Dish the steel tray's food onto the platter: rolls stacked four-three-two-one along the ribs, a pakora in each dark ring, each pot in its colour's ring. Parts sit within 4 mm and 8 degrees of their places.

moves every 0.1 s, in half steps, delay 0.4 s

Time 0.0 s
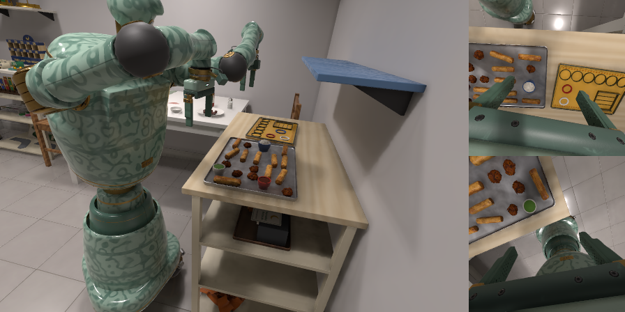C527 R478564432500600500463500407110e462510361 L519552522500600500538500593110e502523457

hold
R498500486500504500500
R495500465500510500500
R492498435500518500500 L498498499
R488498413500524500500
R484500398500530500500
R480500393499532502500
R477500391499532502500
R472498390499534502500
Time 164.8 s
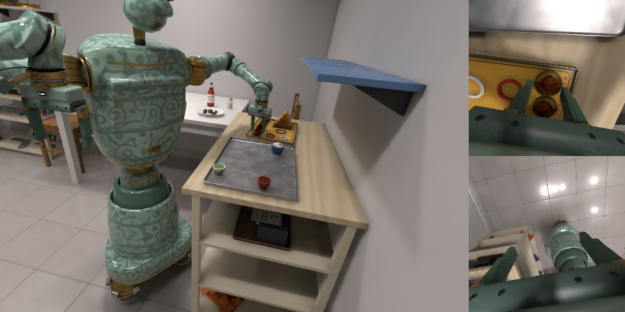C527 R408564373500600500401500515110e338526366 L540603538500600500408500538054e494530590

L497504383
L495506382
L497506383
L496506384
L497506383
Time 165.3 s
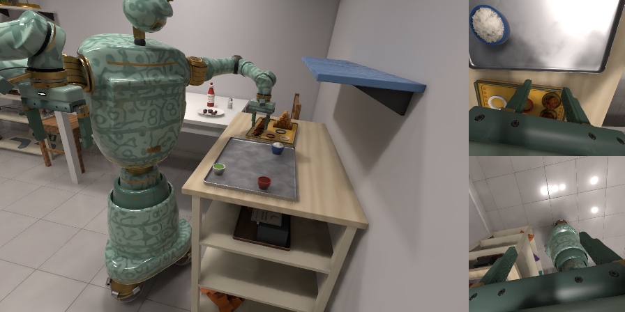C527 R408564373499600500401500515110e338526366 L539597512500600500408500538054e513535578

L497506383e556524393
L496506384e547516391
L496504384
L496504384
L497504383498500499500
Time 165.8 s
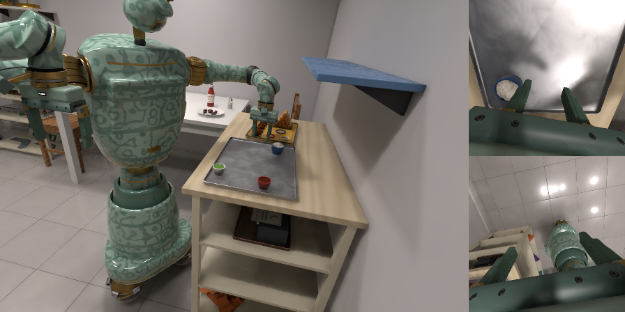C527 R408564373499600499401500515110e338526366 L538599481499600501408499538054e531544552

L497506383
L497506386
L497506386
L497506386
L498508391
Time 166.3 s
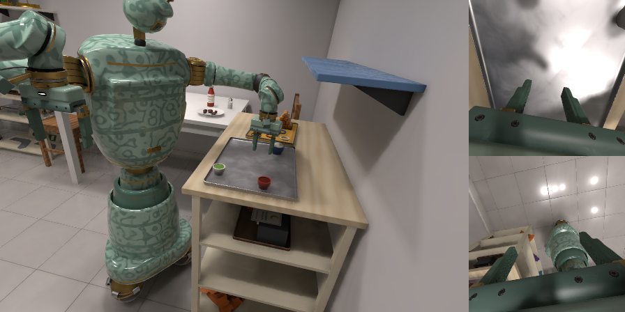C527 R408564373499600499401500515110e339527366 L537600454499600501408499538054e538547522

L499512414
L500514441
L502510472
L503504492
hold
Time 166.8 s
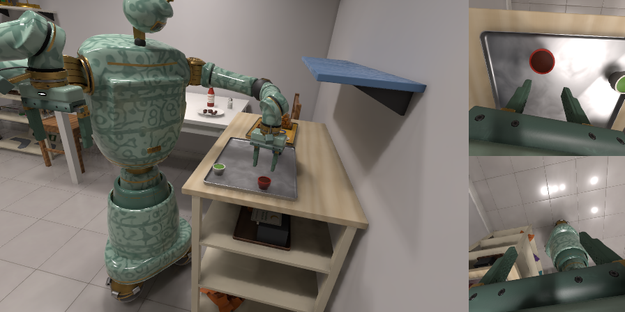C527 R408564372499600500401500515110e339527366 L536603422499600501408499538054e533548494

hold
L503506502
L505514503
L504528505
L502536504500500500497
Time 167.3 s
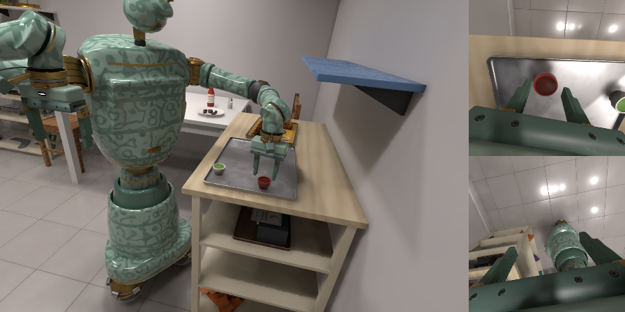C527 R408564373500600500401500515110e339527366 L536604419500600500408500538054e531549491

L499530502
hold
L500502500498500499497
hold
L499500502500500500497
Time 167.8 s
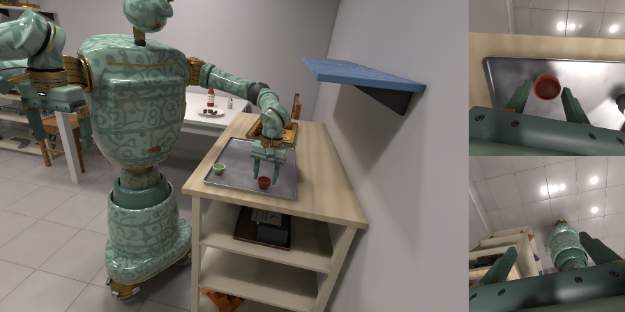C527 R408564373499600500401500515110e339527366 L537610419500600500408500538051e531552491

hold
L499498502500500500497
L500498500
L500496500
L499482502
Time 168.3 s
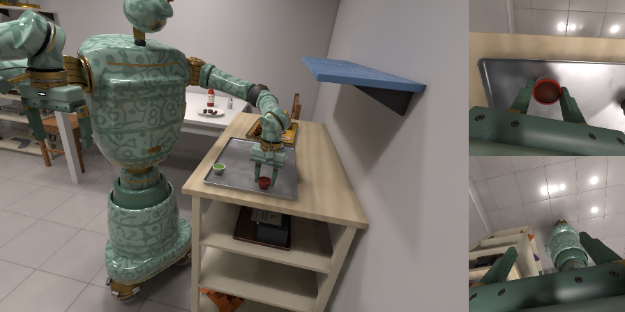C527 R408564373500600500401500515110e339527366 L537611419500600500408500538045e531552491

L500462507
L504440522
L508424545
L513430572e523468568
L515446594e523478589
L517468608e519488601
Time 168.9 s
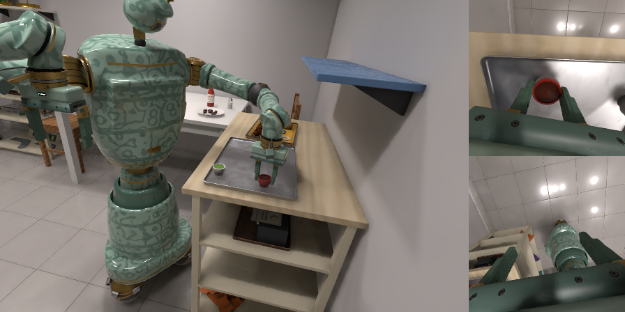C527 R408564373499600500401500515110e339527366 L537604421500600500408500538045e533549493

L518484613
L520496617
L520502617
L520506617
L519506616
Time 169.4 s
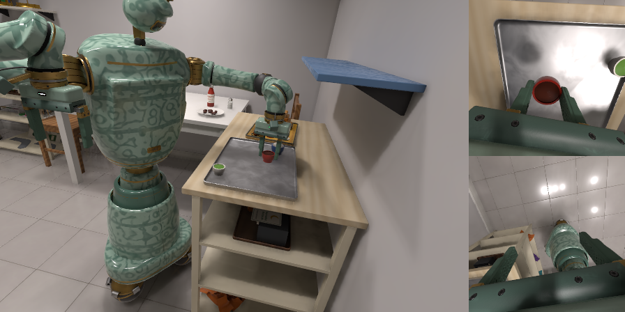C527 R408564373500600500401500515110e338527366 L541593441501600499408501538045e538543516

L519506616
L519504616
L519504616
L520504614
L520506614
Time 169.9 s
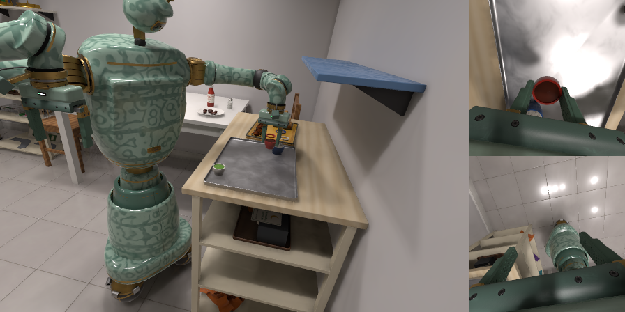C527 R408564373500600500401500515110e338527366 L546593471500600499408501538045e534542545

L518506613
L518504613
L520504614
L520508614
L519514611
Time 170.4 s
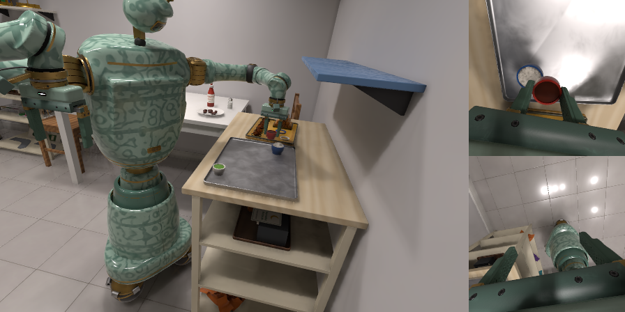C527 R408564373500600500401500515110e338527366 L552595503500600499408501538045e521539569

L517522605
L514530591e459494530
L510534563e476500517
L505532535e490504508
L502520514
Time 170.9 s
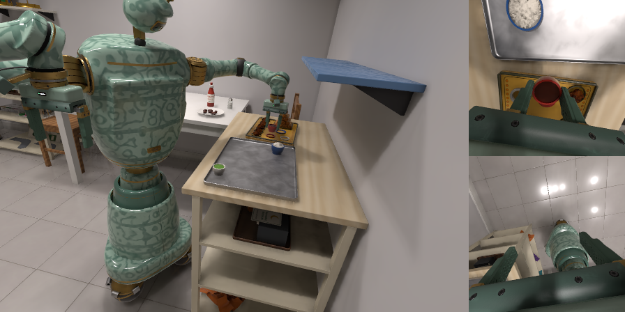C527 R408564373500600500401500515110e338527366 L557598530500600499408501538045e507534583

hold
L500498500500500500500
hold
hold
L497506500
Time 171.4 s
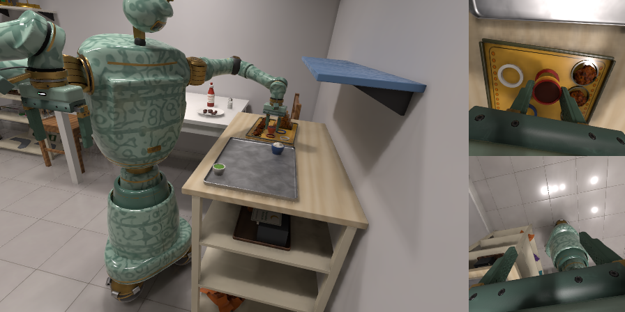C527 R408564373500600500401500515110e338526366 L559605541500600500408500538045e504534585

L497512500
L497516500
L498516499
L500512500
L499508502500500500507
L499504502
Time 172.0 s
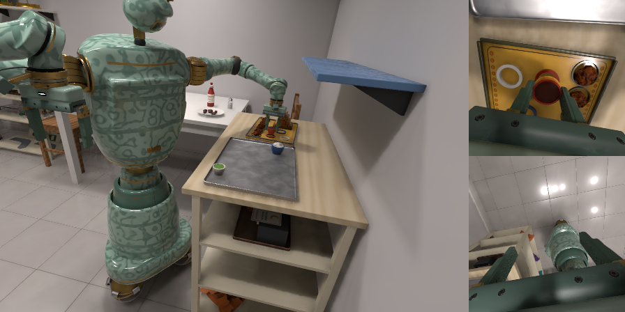C527 R408564373499600500401500515110e338526366 L558607541500600500408500538045e504535585

hold
hold
hold
hold
L498480499
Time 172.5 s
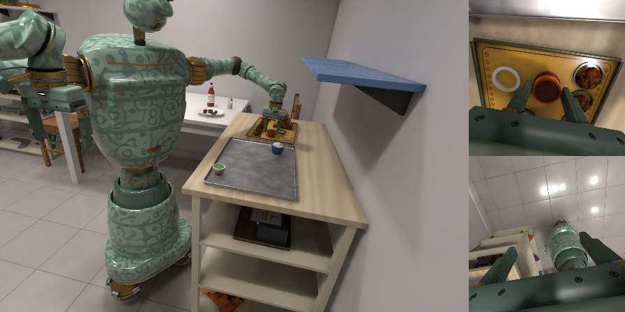C527 R408564373500600500401500515110e338526366 L558609541500600500408500538052e504535585

L495460494
L480452466
L463458435500500500503
L451474414
L445490405
L441500403
L441502403
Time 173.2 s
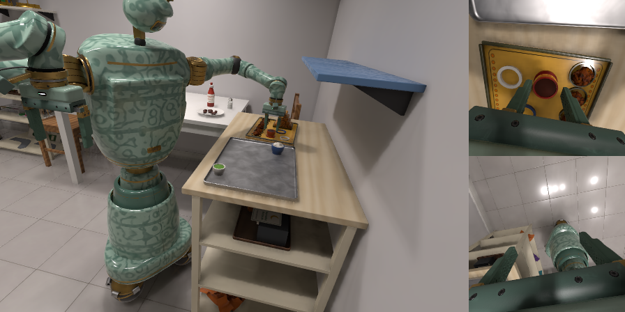C527 R408564373499600500401500515110e338526366 L556602537500600500408501538052e504534585

L443502404
L443502401
L443502401
L444502402
L443502404500500500500e559516412
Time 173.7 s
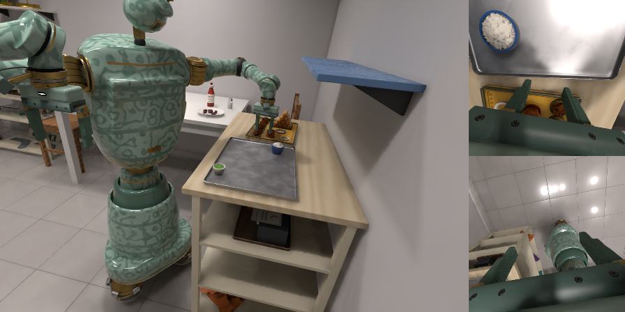C527 R408564373499600500401500515110e338526366 L540600510501600500408501538055e514536577

L441502403e556516403
L444500402e550516394
L441504403
L443502404
L441500403
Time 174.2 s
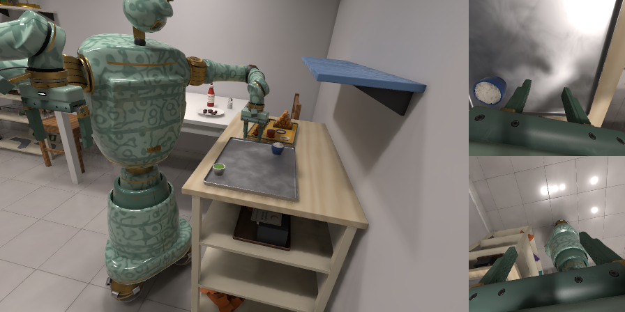C527 R408564373499600500401500515110e339526366 L525601484501600500408500538055e530542555

L441502403
L443502404
L445504405
L445504408
L457510428
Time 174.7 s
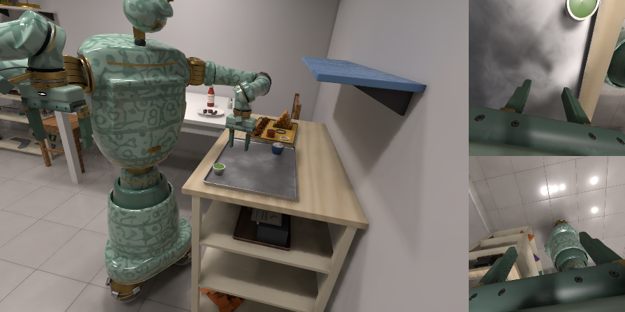C527 R408564373499600499401500515110e339527366 L511601461500600500408500538055e537547524

L470512452
L486510478
hold
hold
hold
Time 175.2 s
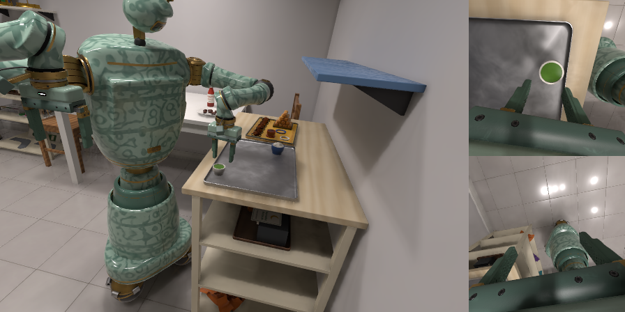C527 R408564373499600500401500515110e339527366 L498604438500600501408500538055e534550500

L500508497
L500520497
L498530499
L497530500500500500497
L500522500
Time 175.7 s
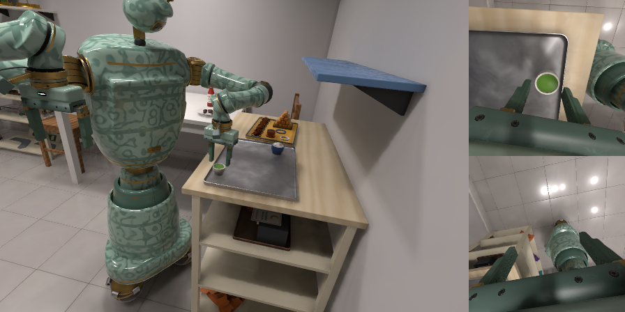C527 R408564373500600500401500515110e338527366 L497605437500600500408500538055e534551499

L500508500498500499497
L499502502
L499500502500500500497
hold
L500500500500500500497
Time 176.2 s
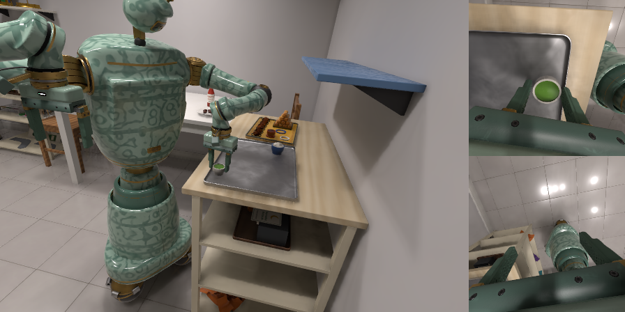C527 R408564373500600500401500515110e338527366 L497611437500600500408500538049e533554499

hold
hold
L500482503
L504462505
L515436520
L528422537
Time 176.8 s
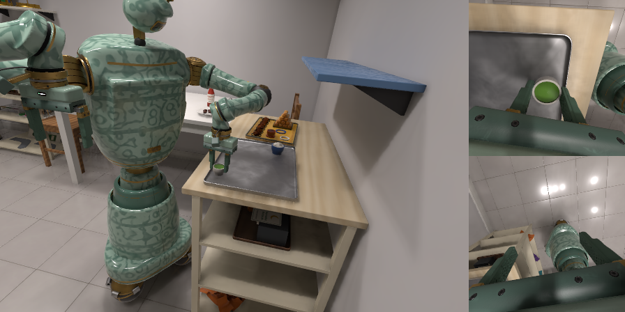C527 R408564373500600500401500515110e338527366 L497611437500600500408500538046e533554499

L546430559
L559448576
L570470588
L572486592
L572498592
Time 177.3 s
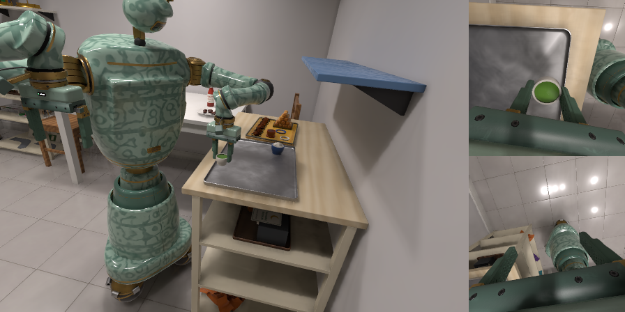C527 R408564373500600500401500515110e338527366 L501598442500600499408501538046e537545507

L572502592
L574504593
L574504593
L574506593
L574504593
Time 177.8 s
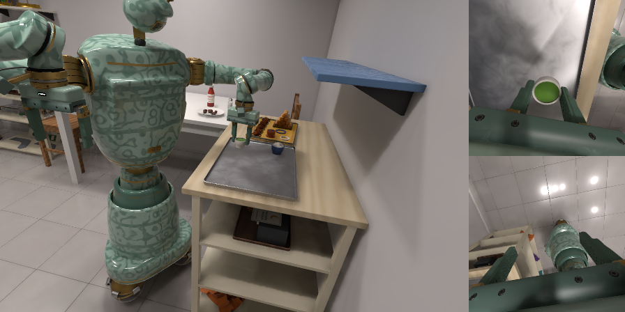C527 R408564373500600500401500515110e338527366 L519592464500600499408500538046e536540537

L572504592
L571504594
L572506592
L572506592
L572504592
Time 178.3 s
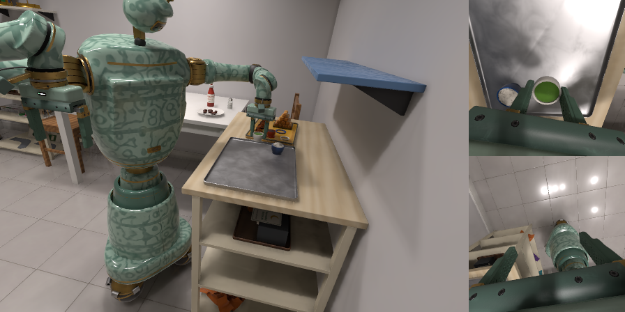C527 R408564373500600500401500515110e338527366 L538594488500600499408501538046e526539562

L573504591
L573508591500500500500
L572514589
L567522586
L559530576
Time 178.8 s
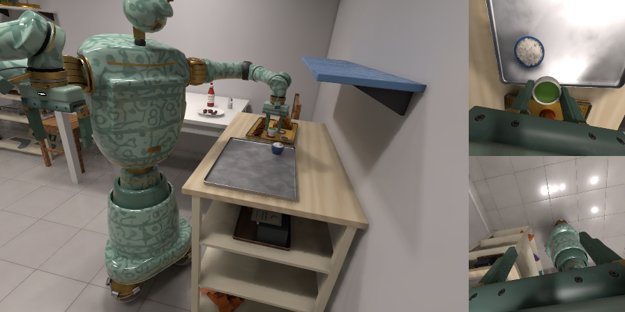C527 R408564373500600500401500515110e338527366 L559595515500600499408501538046e517538574

L542536552
L523534526
L509520509
L502506501
hold
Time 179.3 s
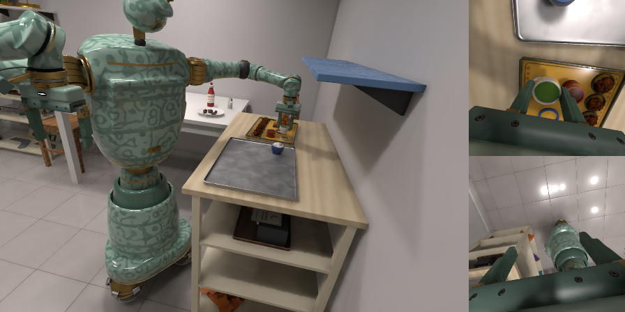C527 R408564373500600500401500515110e338527366 L574601534500600499408500538046e516538575

hold
hold
hold
hold
L498500499
hold
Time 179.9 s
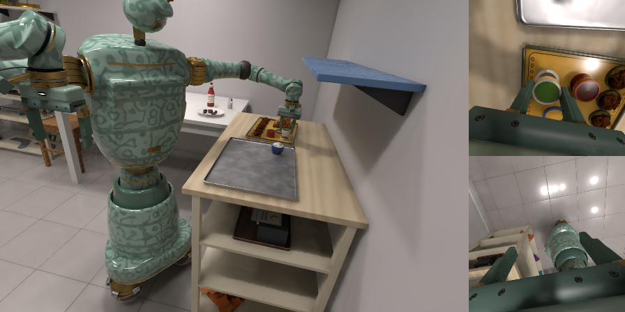C527 R408564373499600500401500515110e338527366 L576605536500600499408500538045e516538575

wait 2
L499504502
L499512504
L499516504
L499516502
L498514499
L500510500502500501507
hold
